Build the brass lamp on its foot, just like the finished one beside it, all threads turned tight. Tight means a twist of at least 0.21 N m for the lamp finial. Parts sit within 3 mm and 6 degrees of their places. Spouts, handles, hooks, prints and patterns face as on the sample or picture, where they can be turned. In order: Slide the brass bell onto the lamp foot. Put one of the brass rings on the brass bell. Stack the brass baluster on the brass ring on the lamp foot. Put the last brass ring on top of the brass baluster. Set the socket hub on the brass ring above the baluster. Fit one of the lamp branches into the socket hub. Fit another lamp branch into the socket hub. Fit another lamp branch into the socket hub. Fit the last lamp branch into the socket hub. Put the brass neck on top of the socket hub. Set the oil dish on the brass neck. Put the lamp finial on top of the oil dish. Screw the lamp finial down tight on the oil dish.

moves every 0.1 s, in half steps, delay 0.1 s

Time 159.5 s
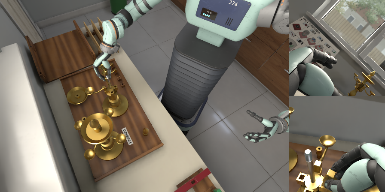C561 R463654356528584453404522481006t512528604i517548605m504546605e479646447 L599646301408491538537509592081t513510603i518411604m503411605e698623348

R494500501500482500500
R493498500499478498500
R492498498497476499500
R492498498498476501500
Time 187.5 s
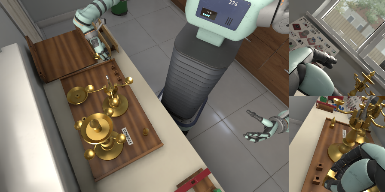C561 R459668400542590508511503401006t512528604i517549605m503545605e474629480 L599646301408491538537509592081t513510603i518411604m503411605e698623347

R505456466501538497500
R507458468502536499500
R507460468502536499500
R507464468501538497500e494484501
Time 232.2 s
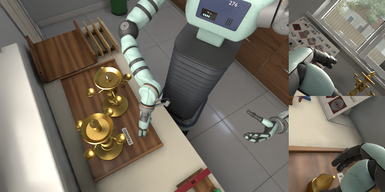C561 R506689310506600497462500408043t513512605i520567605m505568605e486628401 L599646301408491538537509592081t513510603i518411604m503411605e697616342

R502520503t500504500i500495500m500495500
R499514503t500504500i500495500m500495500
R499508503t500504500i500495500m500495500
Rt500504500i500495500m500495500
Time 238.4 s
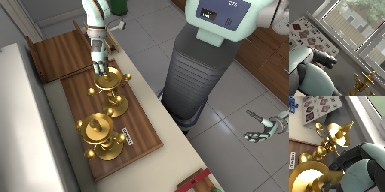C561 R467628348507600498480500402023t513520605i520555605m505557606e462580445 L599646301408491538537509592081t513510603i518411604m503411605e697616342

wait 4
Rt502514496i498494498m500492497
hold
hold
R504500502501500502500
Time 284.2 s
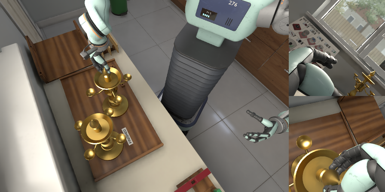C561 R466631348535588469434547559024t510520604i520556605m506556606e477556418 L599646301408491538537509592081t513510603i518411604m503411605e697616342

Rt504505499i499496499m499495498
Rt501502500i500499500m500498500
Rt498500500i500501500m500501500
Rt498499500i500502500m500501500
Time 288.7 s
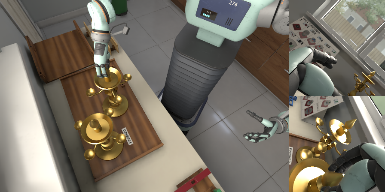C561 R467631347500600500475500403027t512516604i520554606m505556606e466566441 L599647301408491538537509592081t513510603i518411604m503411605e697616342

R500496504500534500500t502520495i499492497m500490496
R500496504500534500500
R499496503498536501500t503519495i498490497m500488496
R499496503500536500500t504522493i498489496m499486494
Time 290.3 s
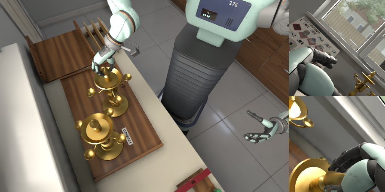C561 R467631347500600500409499460021t509521604i520553605m504556606e475556424 L599647301408491538537509592081t513510603i518411604m503411605e697616342

hold
Rt511526491i498487495
hold
Rt509522493i498489496m500486494
Rt504510498i498496499m500494498
Rt499500500i499501500m500501500
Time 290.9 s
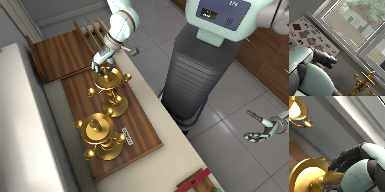C561 R467631347499600500409499459022t510520604i521553605m505556606e475556424 L599647301408491538537509592081t513510603i518411604m503411605e697616342

Rt500499500i499501500m500501500
Rt500499500i500502500m500502500
R500498504t501498500i500502500m500502500
Rt501496500i500504500m500504500
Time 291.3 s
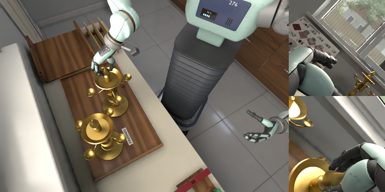C561 R467631347499600500409499460027t509518604i521556605m505558606e475556424 L599646301408491538537509592081t513510603i518411604m503411605e697616342

Rt502495500i499508500m500505500
Rt502497500
Rt502499500i500504500m501502499
hold
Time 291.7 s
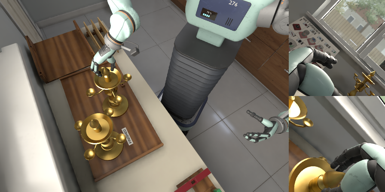C561 R467631347499600500409499460037t511514604i520564605m505563605e475556424 L599646301408491538537509592081t513510603i518411604m503411605e697616342

Rt501501500
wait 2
R499496503500482500500t501500500
R500496504502462499500
R500498504502440499500
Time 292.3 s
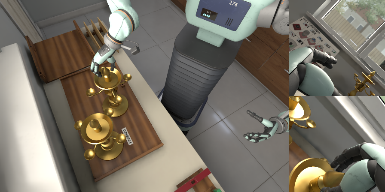C561 R467631347500600501415500447036t513515604i520564605m506563605e473557427 L599647301408491538537509592081t513510603i518411604m503411605e697616342

R499498503499424498500
R499498505499416498500
R498498504498416501500
R500496500497432499500
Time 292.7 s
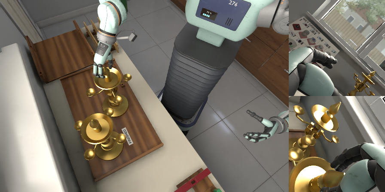C561 R467631348500600501460500408036t513515604i520564605m506563605e467564439 L599646301408491538537509592081t513510603i518411604m503411605e697616342

R500496500497452499500e494512513
R501496502500474500500
R501496502500492500500
hold
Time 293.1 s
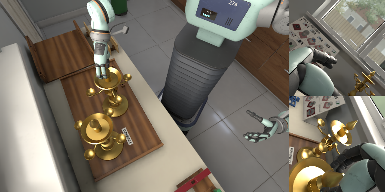C561 R467631347500600500482500402036t513515604i520564605m506563605e466565441 L599646301408491538537509592081t513510603i518411604m503411605e697616342

hold
R500498504t500502500i500497500m500498500
Rt500505500i500494500m500496500
R500498504m500496500
Rt500504500i500494500m500496500
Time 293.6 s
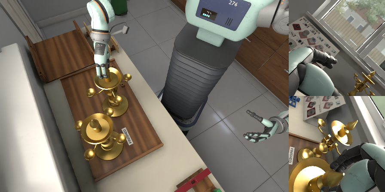C561 R467631348500600500482500402029t513518604i520559606m505560605e466565441 L599646301408491538537509592081t513510603i518411604m503411605e697616342

Rt500499500i500494500m500496500
R501498502500502500500i500494500m500496500
R501498502502516499500t500501500i499498499m500501500
R500498504502530499500t501511498i499495498m500497499
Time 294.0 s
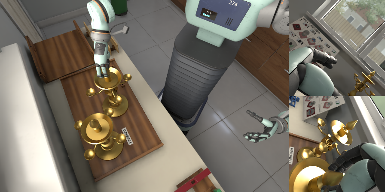C561 R467631347500600500479500402026t513517604i521555606m506557605e466565441 L599646301408491538537509592081t513510603i518411604m503411605e697616342

R500498504500534500500t502521495i498490497m499492497
R499496503498536501500t502523493i498488496m499489496
R499496503498536501500
R497496502500538500500t505523492i498487495m500488495
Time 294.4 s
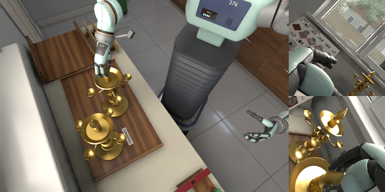C561 R468631347500600500452500412022t510521604i520554605m505557605e468562438 L600646301408491538537509592081t513510603i518411604m503411605e697616342

R498496504500538500500t506524492
R496496505500538500500t508524492
R496496505500538500500t510524492i497489496m499487495
R496494505500538500500e516482469
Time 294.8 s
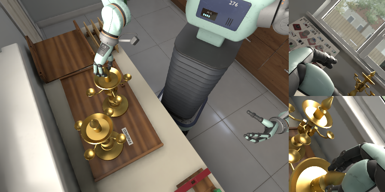C561 R468631347500600500430500429021t507522604i521552604m506558605e470560433 L600647301408491538537509592081t513510603i518411604m503411605e697616342

R495494508500538500500
R495494508500538500500t512524492
R495494508500538500500
R498496508501536502500t510522492m498484494
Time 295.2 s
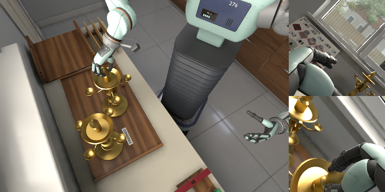C561 R467631347500600500413500451017t516526604i520551604m506559605e473557427 L599647301408491538537509592081t513510603i518411604m503411605e697616342

R501496509501524502500t503521492i497487496m498481493
Rt496517493i498490497m499485495
Ri499492498m500487495
Ri499491497m500487495
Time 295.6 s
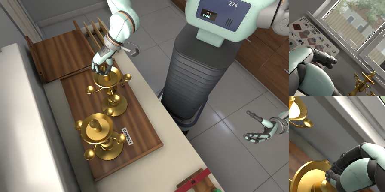C561 R467631347499600500408499460000t521539599i519546603m505554605e475555424 L599647301408491538537509592081t513510603i518411604m503411605e697616342

R500496504500500500500t495509496m499486495
Rt495510495i498490496
Rt495511495i498490496m499486494
Ri499489496m500485494
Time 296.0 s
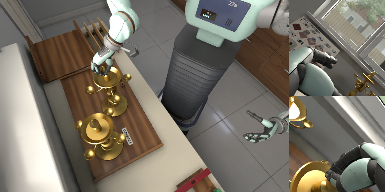C561 R466631346499600500408499460000t520540599i518546604m504552605e475555424 L599647301408491538537509592081t513510603i518411604m503411605e697616342

hold
Rt496509496i499489496m500487494
R503498510t494500500i499498498m499494496
Rt492484504i500511501m499505499
Rt492475504i501516501m500511500
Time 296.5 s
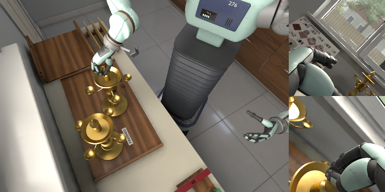C561 R466631346499600500408499460000t521540600i520547605m505552605e475555424 L599647301408491538537509592081t513510603i518411604m503411605e697616342

Rt491472505i501516501m500512500
Rt490473503i499510500m500509500
Rt494486501
Rt499499500m500501500
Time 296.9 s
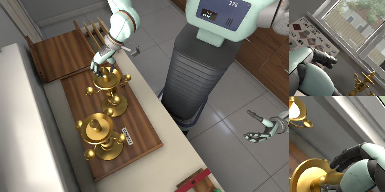C561 R467630347499600500408499460036t513515604i521563606m505564605e475555424 L600646301408491538537509592081t513510603i518411604m503411605e697616342

Rt501504500m500498500
Rt502505500
hold
hold
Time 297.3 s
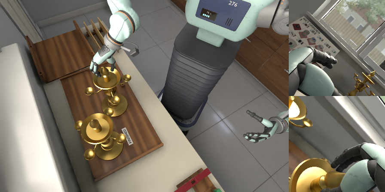C561 R467631347499600500408499460038t512514604i520564605m505564605e475555424 L599647301408491538537509592081t513510603i518411604m503411605e697616342

hold
hold
hold
hold
R500498504501482497500
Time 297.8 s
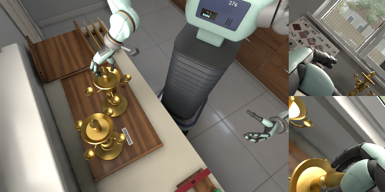C561 R467631347499600500408499460037t513515604i520564605m505564605e475555424 L599646301408491538537509592081t513510603i518411604m503411605e697616342

R502500508501462497500
R501498509500440500500
R499498505500422500500
R499498503499416498500
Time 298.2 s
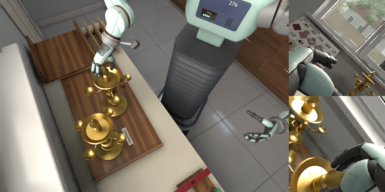C561 R467631348500600501433501425037t513515604i520564605m505564605e470560434 L599646301408491538537509592081t513510603i518411604m503411605e697616342

R499498503499418498500
R499498503497432499500
R500496500497452499500
R501496502499474498500e499502505
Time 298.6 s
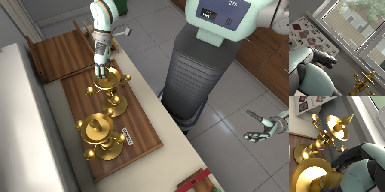C561 R467631348500600500478500402037t513515604i520564605m505564605e466566441 L599646301408491538537509592081t513510603i518411604m503411605e697616342

hold
hold
R501498502
Rt500502500i500497500m500497500
R501498502501500502500t500504500i500495500m500495500
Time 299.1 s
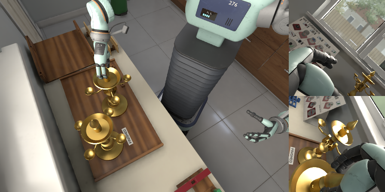C561 R467631348501600500482500402037t513515604i520564605m505564605e466565441 L599646301408491538537509592081t513510603i518411604m503411605e697616342

Rt500504500i500495500
Rt500504500i500495500m500495500
Rt500504500i500495500m500495500
Rt500504500i500495500m500495500
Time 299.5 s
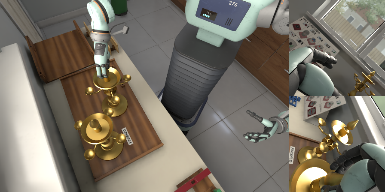C561 R467631347500600501482501402027t513518604i520558605m505558605e467565441 L599646301408491538537509592081t513510603i518411604m503411605e697616342

R499496503500502500500t500499500i500495500m500501500
R499496503500514500500i500494500
R499498503500530500500i500494500m500501499
R501498502500536500500t500507499i500497499m500495499
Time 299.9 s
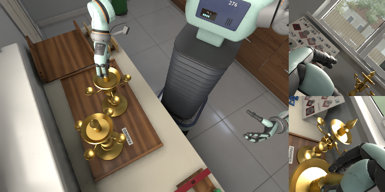C561 R467631347500600501477501403025t513518605i520553606m505559606e467565440 L599646301408491538537509592081t513510603i518411604m503411605e697616342

R500498504498536501500t501514497i499495498m500492498
R500498504498536501500t501519495i498493497m500490497
R498496504500536500500t502519494i498491496m499488495
R498496504500538500500t502520494i498490496m499486495
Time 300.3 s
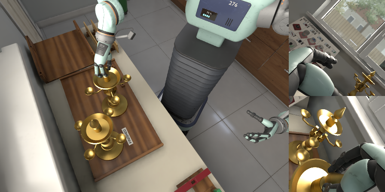C561 R467631347500600500449500414019t513522604i520551605m506558606e469561436 L600647301408491538537509592081t513510603i518411604m503411605e697616342

R496496505500538500500t503522492i498490496m499485494
R495496508500538500500t503522492m499484494
R496496509500538500500t502522491i499490496m499482493
R496496509500536500500t499519493
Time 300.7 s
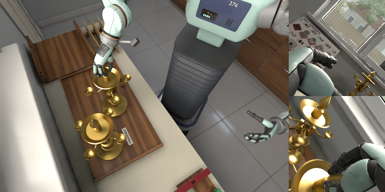C561 R468631347500600500427500432011t516529603i519546603m506557605e471559431 L600647301408491538537509592081t513510603i518411604m503411605e697616342

R496496509500536500500t497514495i499494498m498481492
R497498511500538500500t498513494i499494498m498485494
R499498510502536499500t498513494
R501498509503522501500t499512495i499491497m500488495
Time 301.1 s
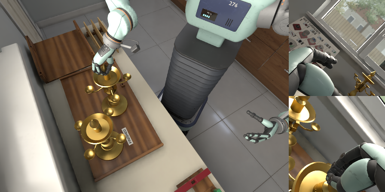C561 R467631347500600500413500451000t517537600i519545603m504551604e473557427 L599647301408491538537509592081t513510603i518411604m503411605e697616342

R501498509501508502500
Rt499511495i498490496m499488495
R502498511t500512495i497488496
Rm499489496
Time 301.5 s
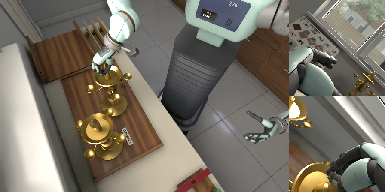C561 R467631347499600500408499460000t516540600i521545604m505548604e475556424 L599647301408491538537509592081t513510603i518411604m503411605e697616342

Rt501511495
R500496504500500500500i496489495m500489495
Rt502511495m500489495
Ri496489496
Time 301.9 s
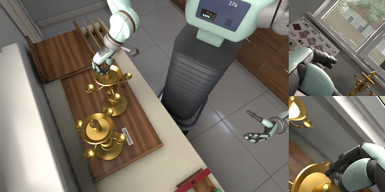C561 R467631346499600500408499460000t514543599i521542604m505546604e475556424 L599647301408491538537509592081t513510603i518411604m503411605e697616342

Rm499488494
Rt502511494
Rt502505497i496495497m501491495
Rt501488504i499509502m503503500
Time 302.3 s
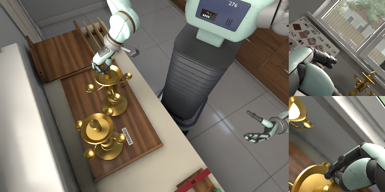C561 R466631346499600500408499460000t513548598i520537603m501543603e475556424 L599647301408491538537509592081t513510603i518411604m503411605e697616342

Rt500472507i501522503m503516502
Rt499468507i502525502m501518501
Rt499469507i503518502m501517500
Rt497467505i500512500m501509500
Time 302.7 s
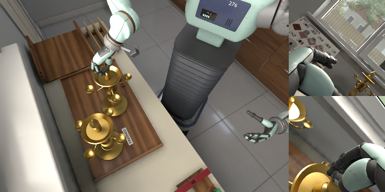C561 R466630346498600500408498460006t515539599i521557605m505559605e475555424 L599647301408491538537509592081t513510603i518411604m503411605e697616342

Rt496466504m501503500
Rt496476501m500499500
Rt499497500i499501500
Rt500507500
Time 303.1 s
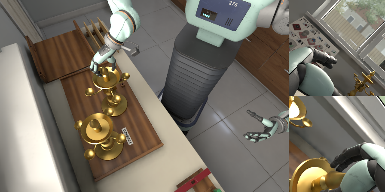C561 R467631347499600500408499460046t512506604i521564605m505564605e475556424 L599646301408491538537509592081t513510603i518411604m503411605e697616342

hold
Rt501506500
hold
hold
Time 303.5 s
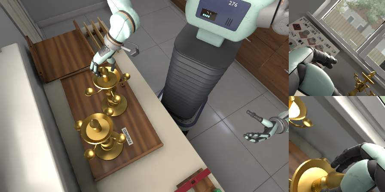C561 R467631347499600500408499460037t512514604i520564605m505564605e475556424 L599647301408491538537509592081t513510603i518411604m503411605e697616342

hold
R499498503
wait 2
R500498504500498500500
R500498504501482497500
R501498506501462497500
R501500506500440500500
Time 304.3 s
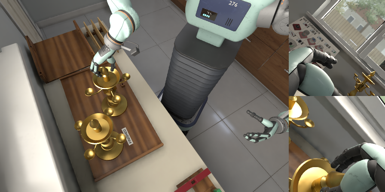C561 R467631347500600501413500451036t513515604i520564605m505564605e472558428 L599647301408491538537509592081t513510603i518411604m503411605e697616342

R500498504500424500500
R500498504499416498500
R499498503499418498500
R498498501499432498500
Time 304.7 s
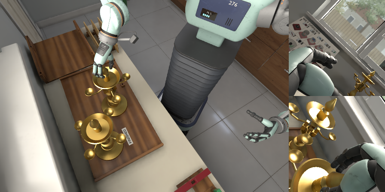C561 R467631348500600501446501416036t513515604i520564605m505564605e468563437 L599646301408491538537509592081t513510603i518411604m503411605e697616342

R498496501497452499500
R501496502498474501500e499502505
hold
hold
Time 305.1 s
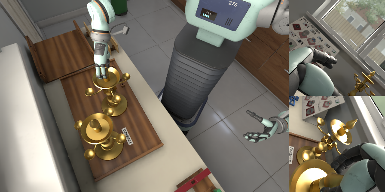C561 R467631347499600500481500402036t513515604i520564605m505564605e466566441 L599646301408491538537509592081t513510603i518411604m503411605e697616342

hold
R501496502499500498500t500502500i500497500m500498500
Rt500504500i500495500m500495500
R499498503i500495500
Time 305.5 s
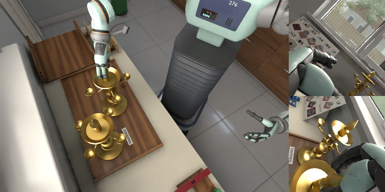C561 R467631347500600500482500402035t513515604i520563605m505563605e466566441 L599646301408491538537509592081t513510603i518411604m503411605e697616342

Rt500504500i500495500m500495500
Rt500499500i500495500m500495500
R501498502502502499500i500495500m500495500
R501498502502514499500i500495500m500495500
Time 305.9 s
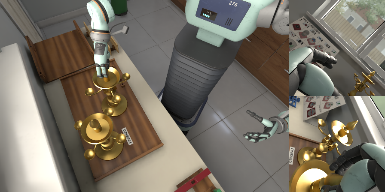C561 R467631347500600500482500402026t513517604i520556605m505557605e466566441 L599646301408491538537509592081t513510603i518411604m503411605e697616342

R499498503500530500500i500495500m500501500
R500496504500536500500i500495500
R500496504500536500500i500495500
R499496503498536501500t500501501i500498500m500499500
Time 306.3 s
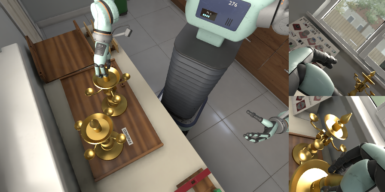C561 R467631347501600501464501407025t513517604i520551606m505558606e467564439 L599647301408491538537509592081t513510603i518411604m503411605e697616342

R499496503498538501500t501511499i499495498m500493498
R500496504500538500500t502521495i498491496m500489496
R500498504500536500500t502526491i497488495m499485494
R499498505500536500500t501521492i498489495
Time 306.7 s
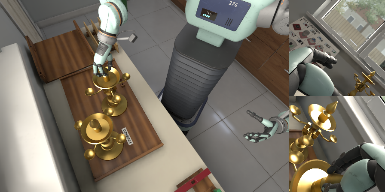C561 R467631347501600500437500422017t514523604i520548605m506558606e469561434 L599647301408491538537509592081t513510603i518411604m503411605e697616342

R497496507500536500500t501521492i498488495m499482493
R496496509502538499500t499517494m499481493
R496498512502538499500t499514495m499483494e519482465
R497498511500536500500t499514494i498493498m498483493
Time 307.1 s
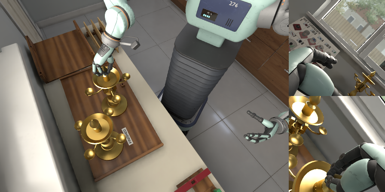C561 R467631346501600500420501440003t517533601i519541602m506556606e471559430 L600647301408491538537509592081t513510603i518411604m503411605e697616342

R499500510500534500500t499515494i498492498m498482493
R499500510503522501500t499514494i498490497
R502500511t500514494i498489495m499484493
R502500511500502500500t500514494i497488495m500486494
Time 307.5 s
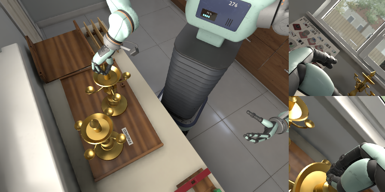C561 R467631347500600501409500459000t516537601i520542605m505549605e475555424 L599647301408491538537509592081t513510603i518411604m503411605e697616342

Ri495488495
Rt500513494m499487495
R500496504500500500500t500513494
Ri494489495m498487494
